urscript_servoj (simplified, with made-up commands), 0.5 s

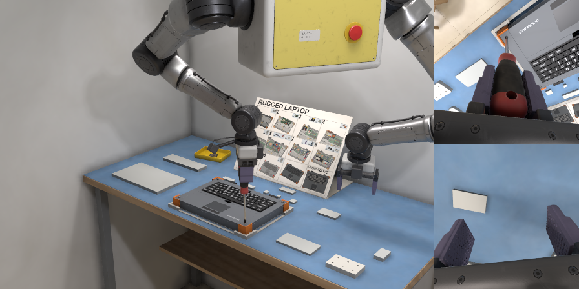R joints -31 34 -25 114 2 -69 77, 172 -281 120, 14 -11 -98, -62 -79 0, 94. L joints 67 13 -139 119 38 -63 -154, 205 80 196, 1 1 -100, 97 -26 0, 31. Torso joints 653. Base. Camera -1161 608 829, 89 -29 -34, -31 -95 -1
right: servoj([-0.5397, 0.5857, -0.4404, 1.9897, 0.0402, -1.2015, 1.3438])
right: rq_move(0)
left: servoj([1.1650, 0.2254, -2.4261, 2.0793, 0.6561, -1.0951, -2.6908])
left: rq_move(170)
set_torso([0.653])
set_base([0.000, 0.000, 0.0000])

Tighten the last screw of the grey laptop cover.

left: servoj([1.0755, 0.3356, -2.2894, 2.1144, 0.6417, -1.2045, -2.3347])
left: rq_move(195)
set_base([0.000, 0.000, -0.0001])
